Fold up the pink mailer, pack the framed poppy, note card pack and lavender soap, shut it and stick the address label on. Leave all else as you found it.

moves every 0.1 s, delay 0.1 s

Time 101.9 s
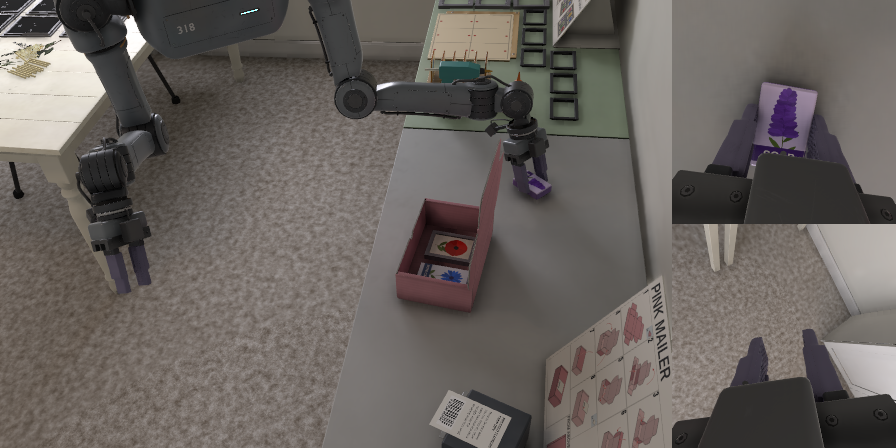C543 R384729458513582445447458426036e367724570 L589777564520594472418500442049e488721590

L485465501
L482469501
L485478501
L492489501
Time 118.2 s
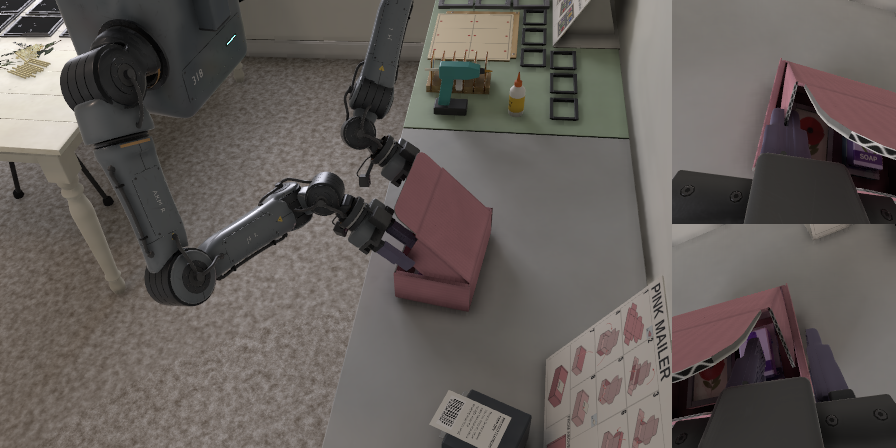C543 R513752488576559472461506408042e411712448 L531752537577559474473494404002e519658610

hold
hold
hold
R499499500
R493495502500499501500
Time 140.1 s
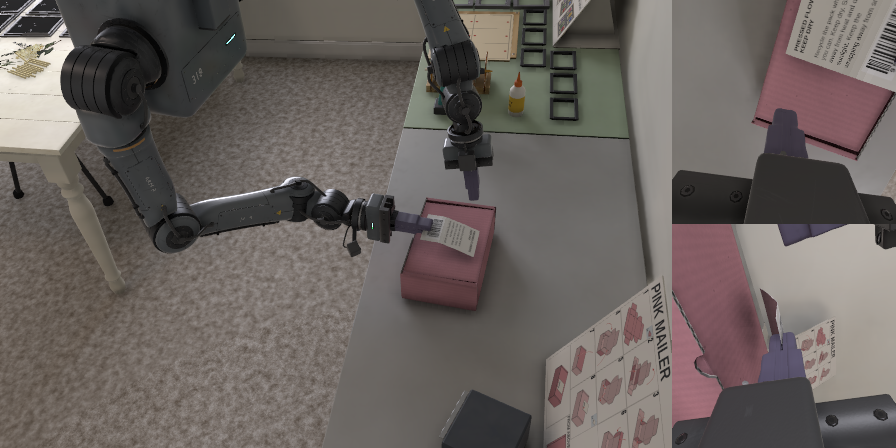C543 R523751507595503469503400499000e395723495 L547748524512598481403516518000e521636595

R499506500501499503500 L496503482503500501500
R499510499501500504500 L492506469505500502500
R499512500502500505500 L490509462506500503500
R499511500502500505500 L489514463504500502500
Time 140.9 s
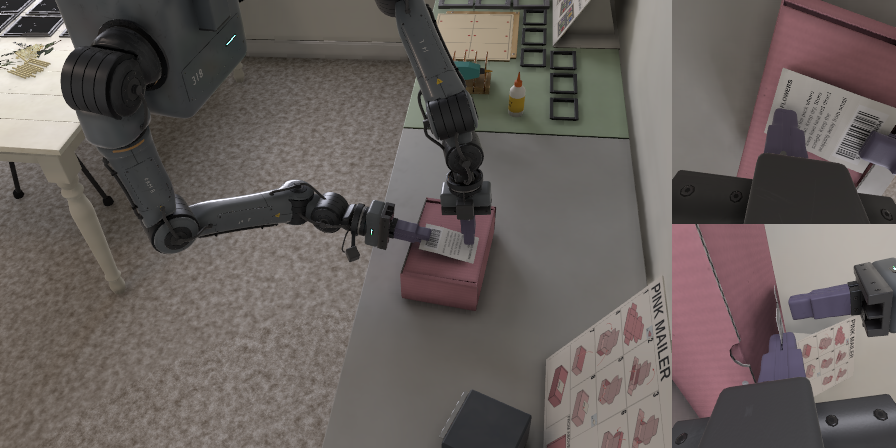C543 R522758507594513470513401496000e395724495 L541760502508599491402509519000e512649566

L499511499
R500500500 L500505500
hold
hold
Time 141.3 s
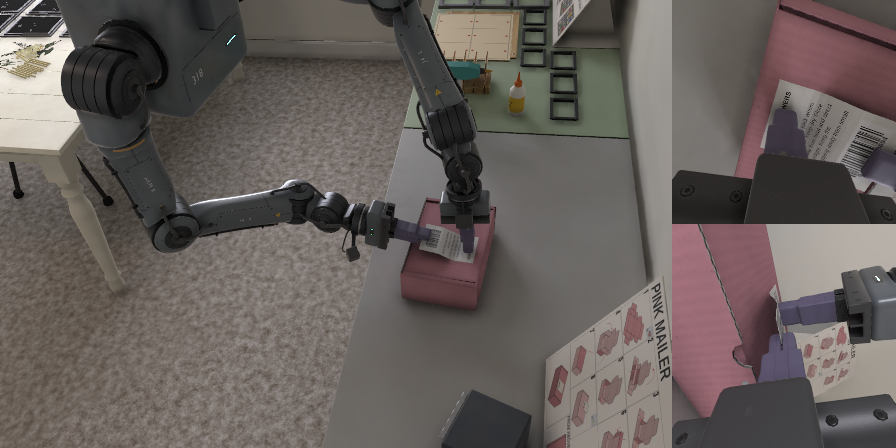C543 R522759508594514470513401496000e395724495 L541762501508599491402510519000e511651565

hold
hold
hold
R499499500
hold
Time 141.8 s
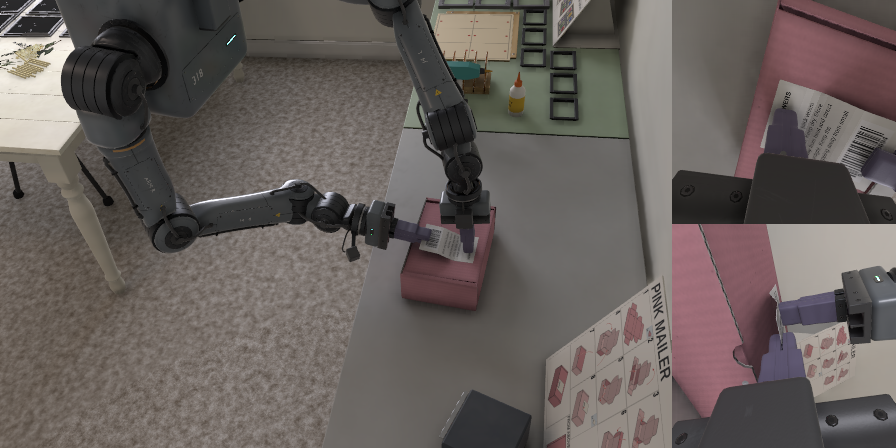C543 R522758508594514470513401496000e395724495 L541762501508599491402510519000e511651564

hold
hold
R498500500500500500513
hold
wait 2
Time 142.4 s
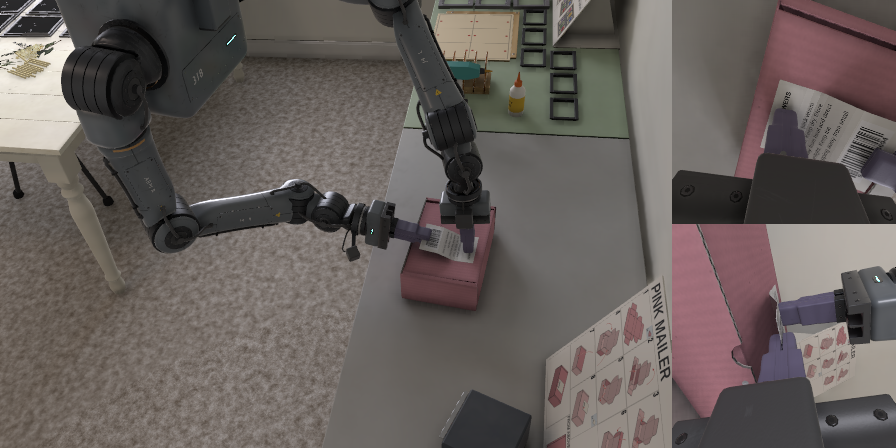C543 R522758508594514470513401496000e395724495 L541762501508599491402509519000e511651564

hold
R499500500
R496499501
R490498503
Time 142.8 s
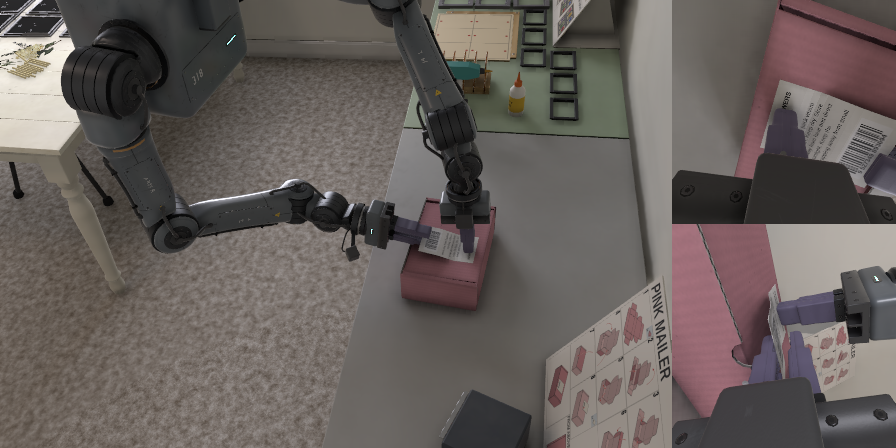C543 R522758508594514470513401496013e394724495 L541763501508599491402510519000e511651564

R480495507500500501500
R468489511500500502500
R465487513501500502500
R471488511
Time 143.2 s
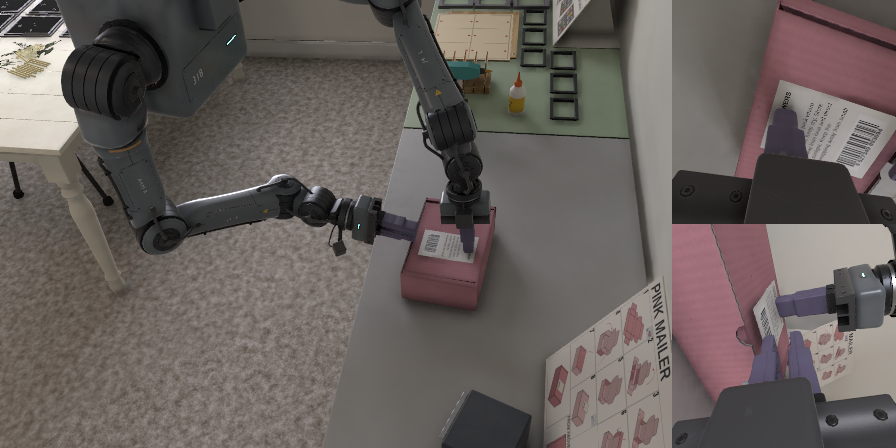C543 R513755511594515470514401496013e386724495 L542763501508599491402510519000e511651564

R475487504501500503500 L499501501
R474486493502500507500e476497487 L499494501
R472484484504500511500e474495481 L495490502
R472483475505500513500 L488489504
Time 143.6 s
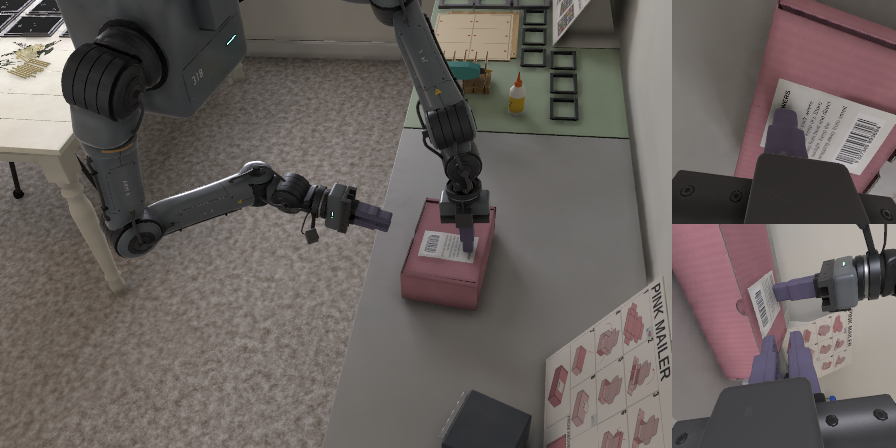C543 R500750511593522470521402493013e375722491 L541762502508599491402510519000e512650565

R474485470505500514500 L481494507
R479488470505500513500 L479502507
R487491478504500509500 L485509506
R495496490 L492514503
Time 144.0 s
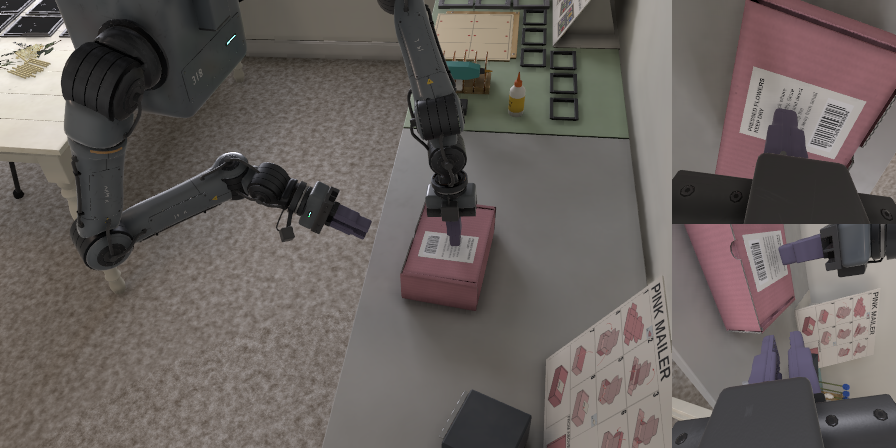C543 R489742498585545473542411486013e364719481 L533760504508599490402510519000e514648570

R499499498500501501500 L497513501
R500500500 L500507500
L500501500e499496499
L500494500
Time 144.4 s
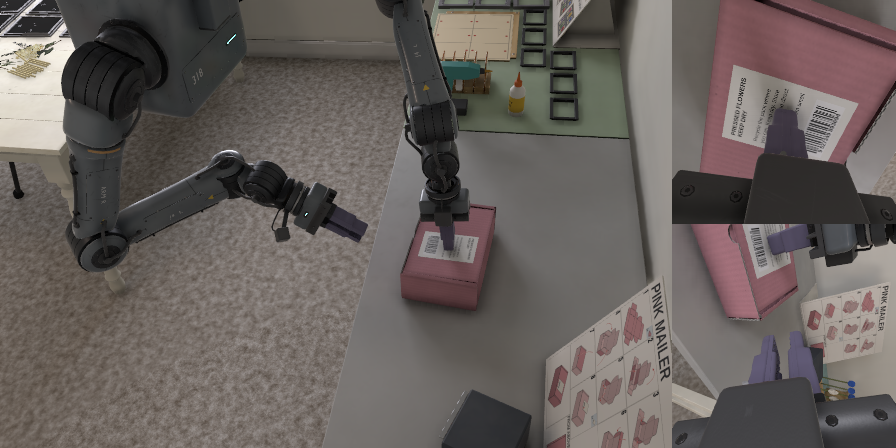C543 R488742496584547473544412485013e364719481 L532763504508599491402510519000e514650570

L495488502
L487488505
L481495508
L479502508
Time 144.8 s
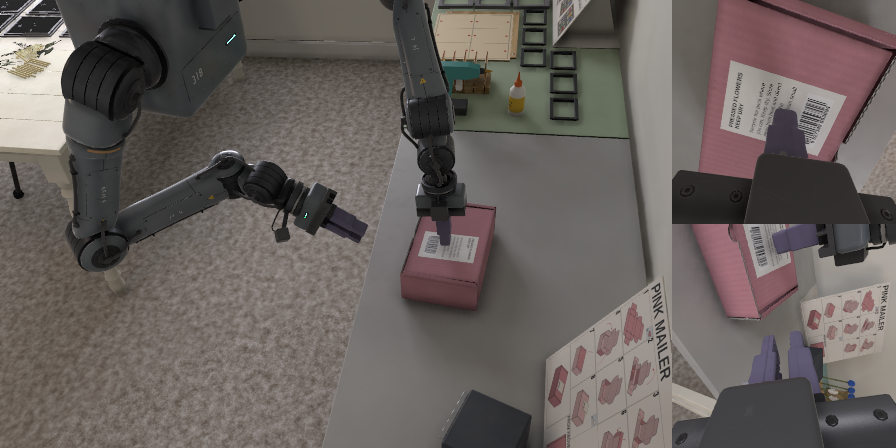C543 R488742496584547473544412485013e364719481 L529759505508599490402510519000e515646571

L484509505
L492515502
L497514501e499514502
L500507500e500512504
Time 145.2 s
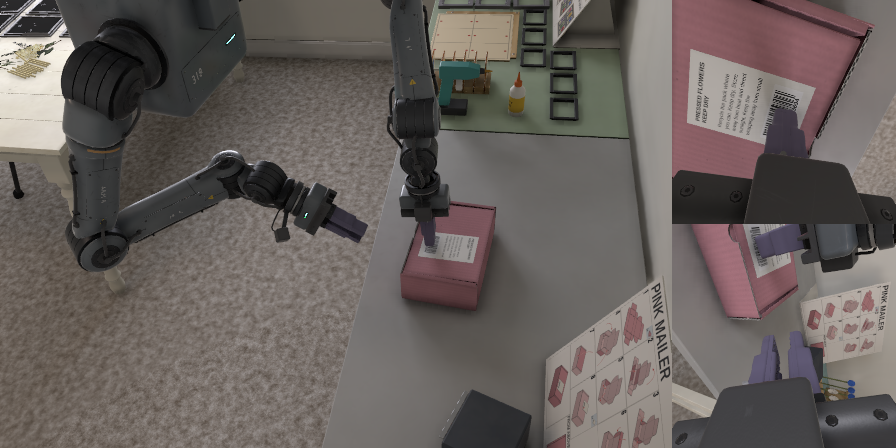C543 R488742496584547473544412485013e364719481 L522763507508599490402510519000e515648573

L500505501
hold
hold
R500500500500500500537 L500497501500500500540
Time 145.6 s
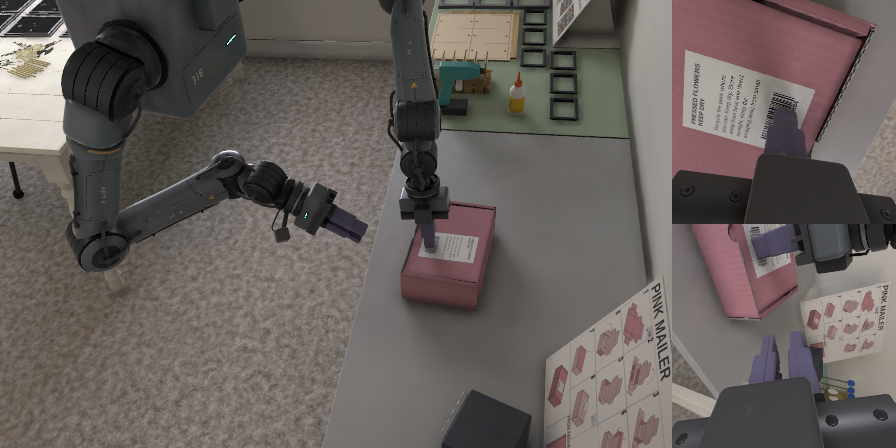C543 R488742496584547473544411485013e364719481 L522763507508599491402510519000e515650574

L500488501500500500540
R500499500 L500481505499499499540
R500498500 L501478513498497497540
R500495500 L503474529498493494540
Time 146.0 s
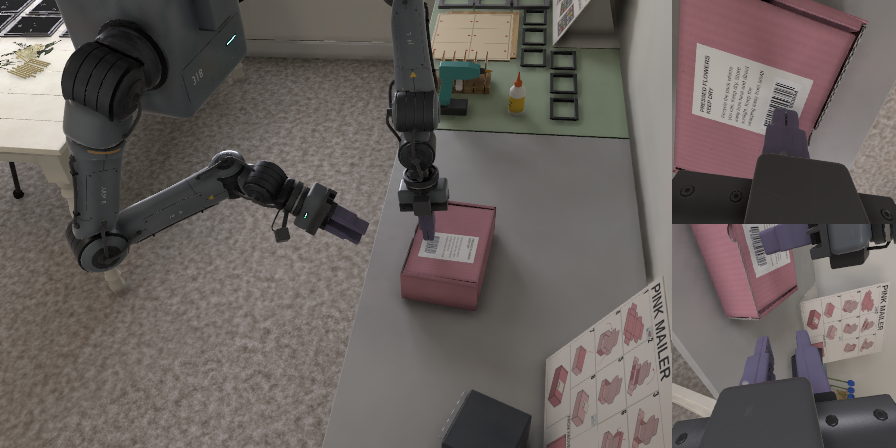C543 R488741496584546473544411485032e364719481 L522757509510599490402511518008e516647576

R500492500 L506470545497489491535e513475544
R500490501e500500501 L508470555496486488500e510475551
R500490501e501501504 L508472556495485488500e506480550
R500492500 L506479544496488491500e502485540
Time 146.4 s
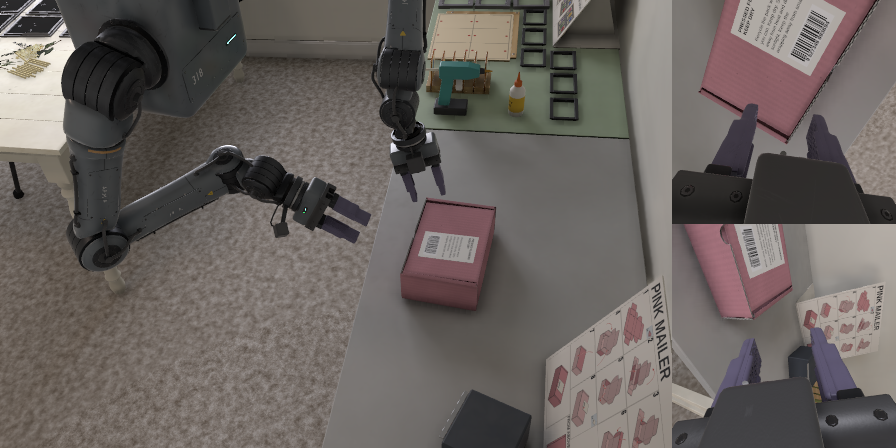C543 R488738496584546473544411485050e364719482 L524744530527596488404527499050e521638595

R500494500 L505487529498492494500
L503494514500496497500
L501498504500499499500
hold
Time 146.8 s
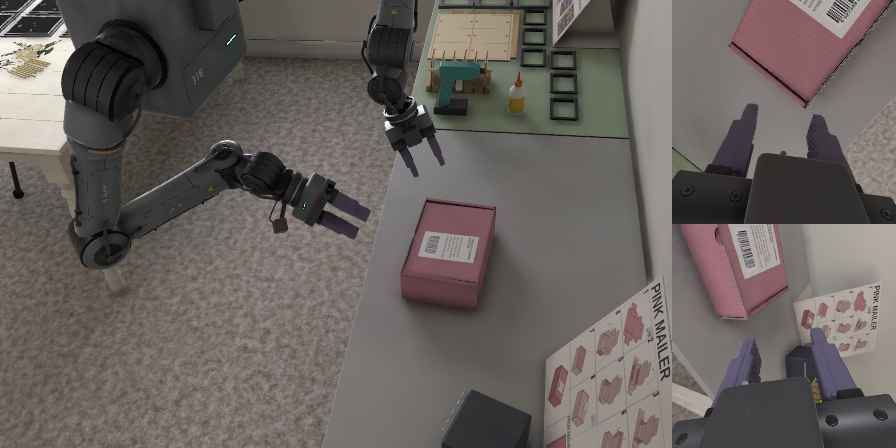C543 R488736496584547473544412485050e364719483 L525739541535593488407534488050e521633607

R500500500 L500501500
hold
hold
hold
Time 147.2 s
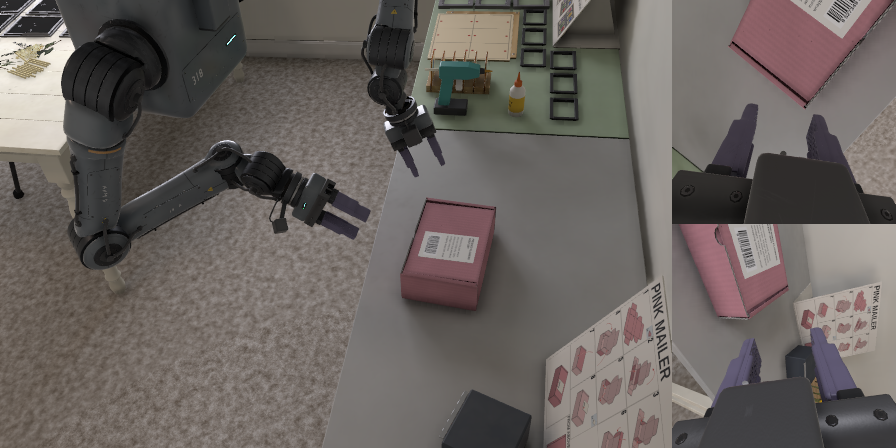C543 R488736496584547473544411485050e364719483 L525739541535593488407534489050e521633607

hold
hold
hold
hold
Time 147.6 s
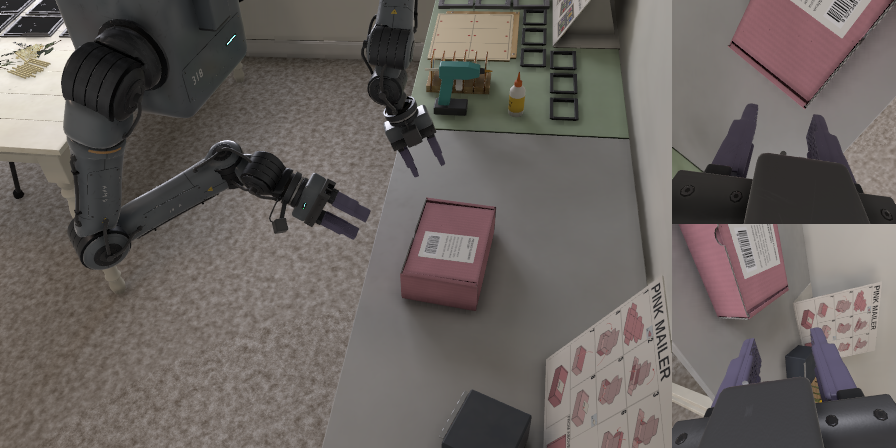C543 R488736496584547473544411485050e364719483 L525739541535593489407534489050e521633607

done
